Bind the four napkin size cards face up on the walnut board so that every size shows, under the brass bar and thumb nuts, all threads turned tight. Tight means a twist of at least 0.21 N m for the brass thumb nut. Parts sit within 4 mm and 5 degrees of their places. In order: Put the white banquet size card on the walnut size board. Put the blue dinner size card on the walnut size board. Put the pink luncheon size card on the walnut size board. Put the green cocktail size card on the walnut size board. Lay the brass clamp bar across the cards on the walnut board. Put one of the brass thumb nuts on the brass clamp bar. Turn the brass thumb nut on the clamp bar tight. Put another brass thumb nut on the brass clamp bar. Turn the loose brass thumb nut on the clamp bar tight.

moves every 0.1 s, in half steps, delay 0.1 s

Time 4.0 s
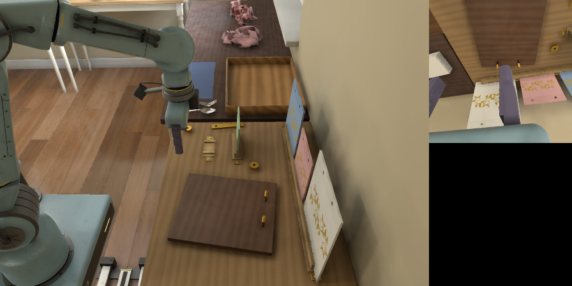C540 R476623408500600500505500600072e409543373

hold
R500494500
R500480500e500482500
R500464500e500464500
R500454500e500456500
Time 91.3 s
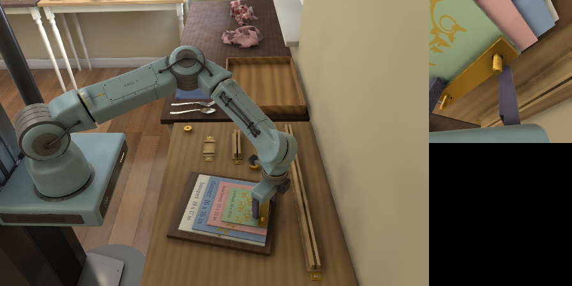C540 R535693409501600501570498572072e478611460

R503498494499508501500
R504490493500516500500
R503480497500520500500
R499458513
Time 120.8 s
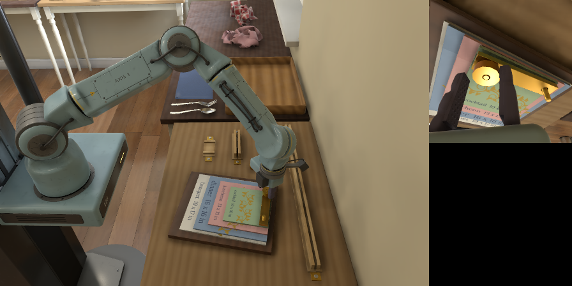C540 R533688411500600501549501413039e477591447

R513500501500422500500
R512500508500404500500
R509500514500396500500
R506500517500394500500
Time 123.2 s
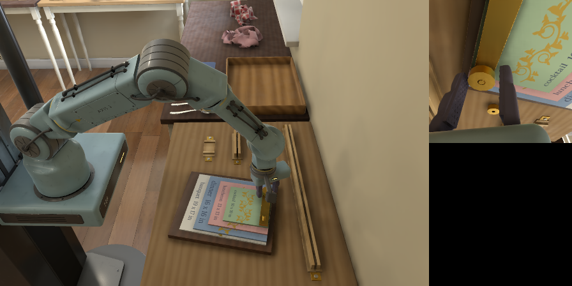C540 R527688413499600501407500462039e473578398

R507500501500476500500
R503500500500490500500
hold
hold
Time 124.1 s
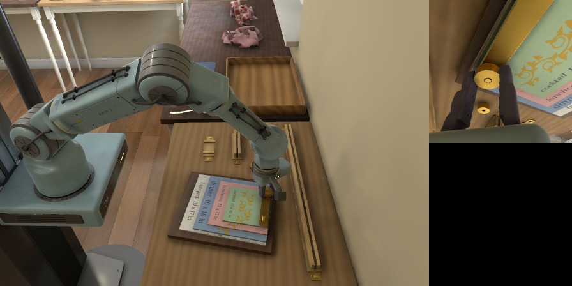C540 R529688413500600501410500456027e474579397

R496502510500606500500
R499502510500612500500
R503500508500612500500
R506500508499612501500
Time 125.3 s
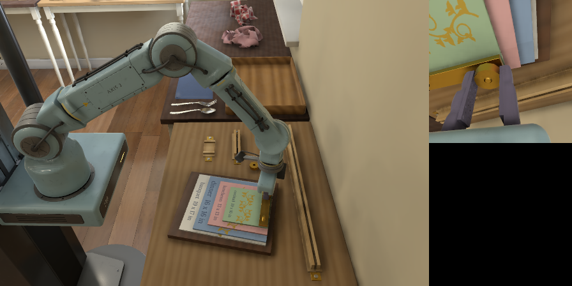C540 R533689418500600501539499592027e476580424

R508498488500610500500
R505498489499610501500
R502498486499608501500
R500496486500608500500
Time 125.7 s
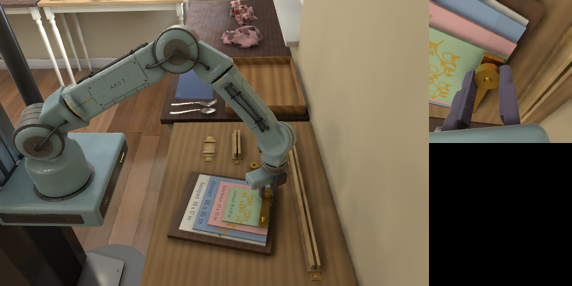C540 R535689415500600501595500532027e477583433

R497496486500610500500
R494496489500608500500
R493496490500604500500e499522545
R493496493500584500500e498520540
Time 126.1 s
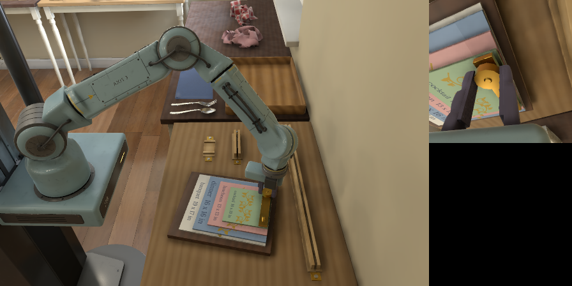C540 R534689413500600501588501452027e477587440

R493496496500560500512e498512526
R496494496500534500500e496504513
R497496500499514501500
hold
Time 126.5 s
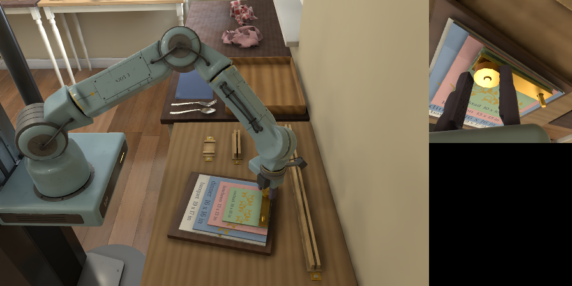C540 R533689411500600501555501417039e477591446

R501502501500500500500
hold
hold
R504500498500476500500
R510500498500448500500
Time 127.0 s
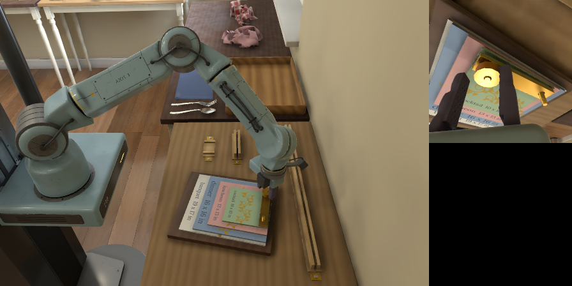C540 R533689411500600501554501416039e477591447

R511500502500422500500
R509500511500402500500
R508498515500394500500
R505500515500392500500
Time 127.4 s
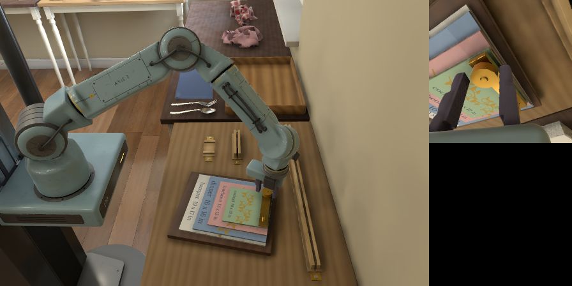C540 R535689412500600501590500457039e477588441

R501500517499392501500
R496500516499394501500
R493500516501394501500
R490500513501394501500
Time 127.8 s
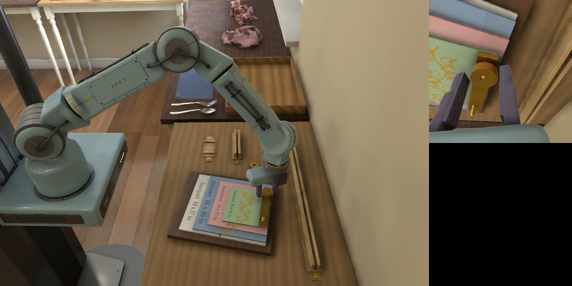C540 R536689416500600500593500538039e477584434

R486500512500394500500
R485500510500392500500
R485500505500394500500
R484502502499394501500
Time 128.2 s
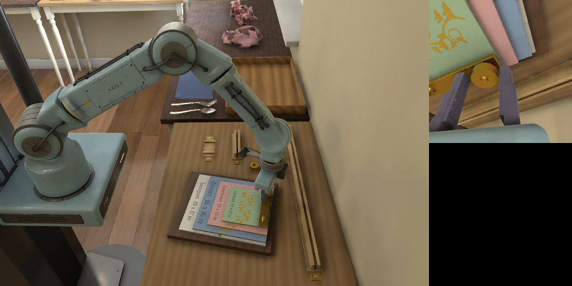C540 R533688419500600501535499594039e476580425

R483500501500392500500
R481500496501394501500
R484502491500394500500
R486502489500394500500
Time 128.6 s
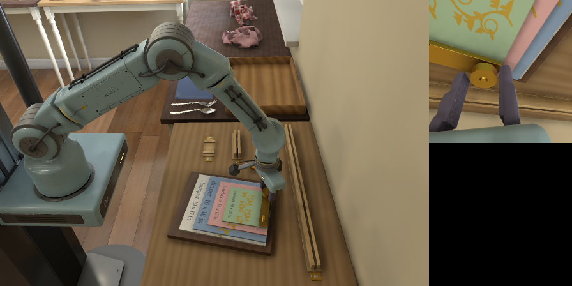C540 R529688418500600501455499590039e475577416

R488500489500402500500
R493500487500414500500
R500500489500436500500
R505500491501458501461
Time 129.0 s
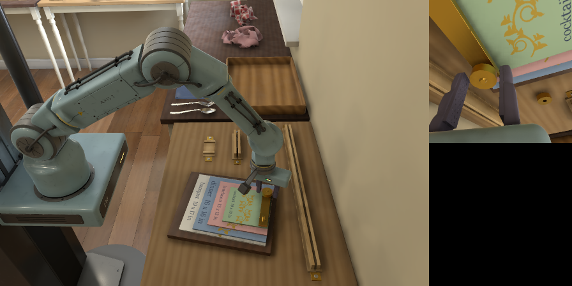C540 R527688416500600500407500536039e474577407

R507500496501478501500
R503502500500490500500
R500500500
hold
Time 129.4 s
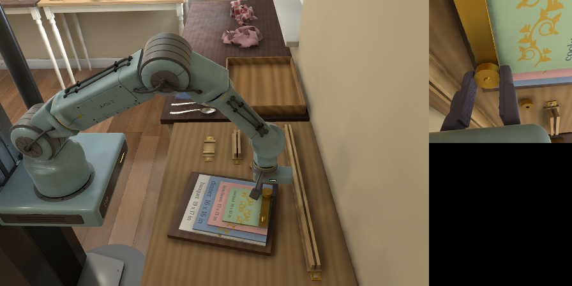C540 R528688415500600501401500515027e474578403

hold
hold
hold
R499502504500534500500
R502502507500570500500
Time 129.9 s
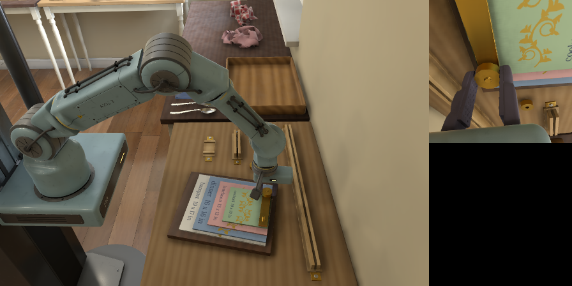C540 R528688415500600501401500517027e474578403

R505502510500594500500
R507502510500606500500
R509502508499612499500
R511502505499614499500
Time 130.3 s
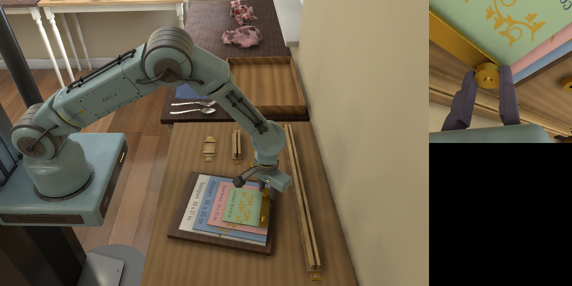C540 R529689417500600501438499578027e475577411

R513502504500614500500
R514500500500614500500
R514500497499612499500
R513500495497612500500
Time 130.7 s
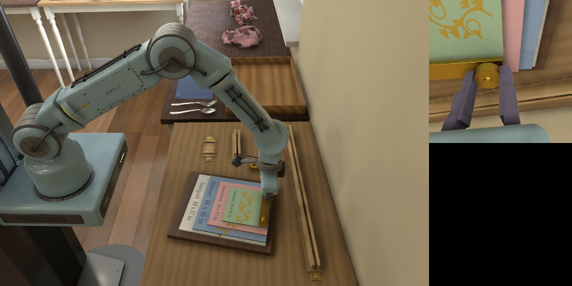C540 R532689418500600501530499595027e476579423

R511500491497610500500
R510500490499610499500
R507500487499610499500
R504498487499612501500
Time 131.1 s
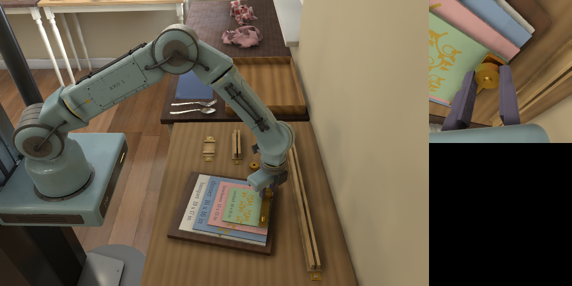C540 R534689416500600501587499550027e477582430

R502498486499612501500
R500498486500612500500
R495498487500610500500
R494498489500606500500e499522545
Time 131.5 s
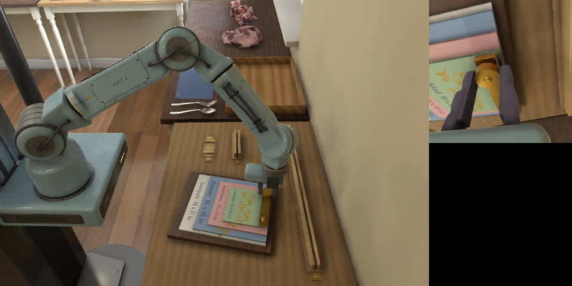C540 R535689413500600501594501467027e477586438

R491498492500596500500e498522542
R491496495499580501500e498516531
R493496496499560501500
R494496497500544500500
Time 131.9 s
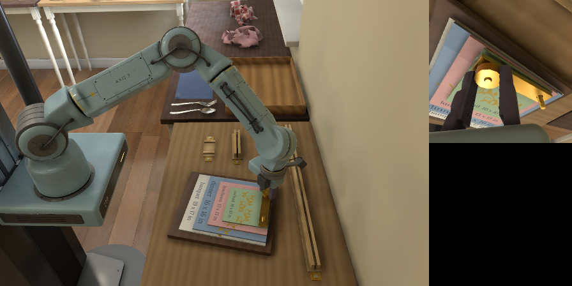C540 R533689411500600501554501416027e477591446

R496496499500534500500
R496496499500530500500
R496498502500520500500
hold
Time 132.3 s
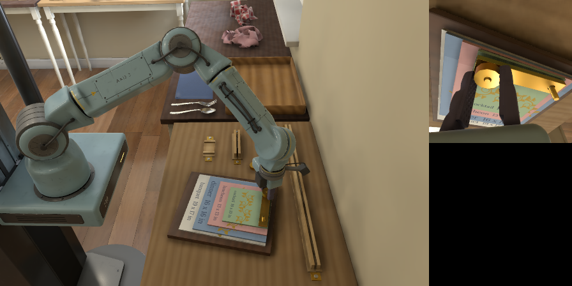C540 R532689411500600501533501406028e477592449

R499498501
hold
R499498501500504500500
R496498502500516500500
R496498502500528500500
R497498503500522500500
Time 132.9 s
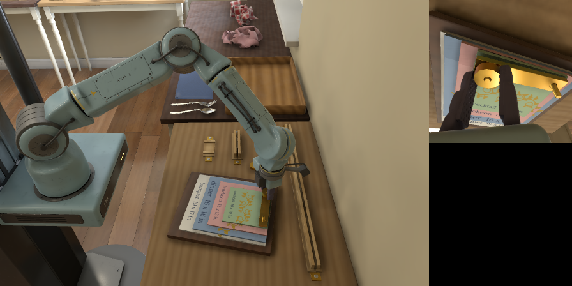C540 R532689411500600500528500404029e477593450

R497498503
hold
hold
R497498503501502501516
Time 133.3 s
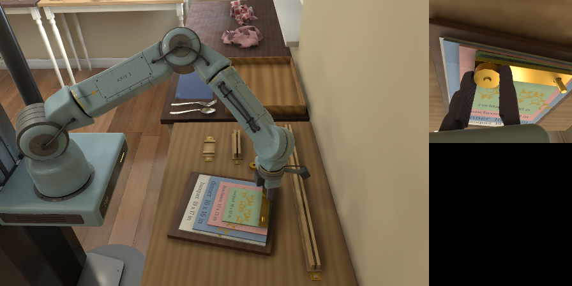C540 R532689410500600500519500402029e477593451

hold
hold
hold
R500494503
